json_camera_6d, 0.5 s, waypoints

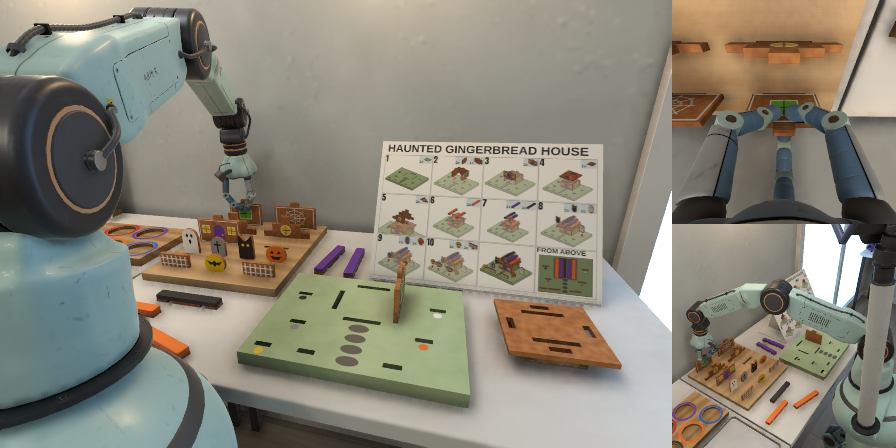R -257 -52 1022, 4 90 42, -71 -27 65, 9, tips 0 -12 145, 10 5 144, -12 7 145. Base. Camera 373, -2 -94 -34
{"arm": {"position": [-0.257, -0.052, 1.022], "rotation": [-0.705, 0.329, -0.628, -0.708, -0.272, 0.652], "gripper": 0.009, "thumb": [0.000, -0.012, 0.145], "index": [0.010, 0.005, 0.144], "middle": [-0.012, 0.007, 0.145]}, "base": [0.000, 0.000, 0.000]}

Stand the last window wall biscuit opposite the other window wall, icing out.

{"arm": {"position": [-0.258, -0.069, 1.016], "rotation": [-0.705, 0.329, -0.628, -0.708, -0.272, 0.652], "gripper": 0.000, "thumb": [0.000, -0.009, 0.144], "index": [0.006, 0.003, 0.142], "middle": [-0.006, 0.004, 0.143]}, "base": [0.000, 0.000, 0.000]}
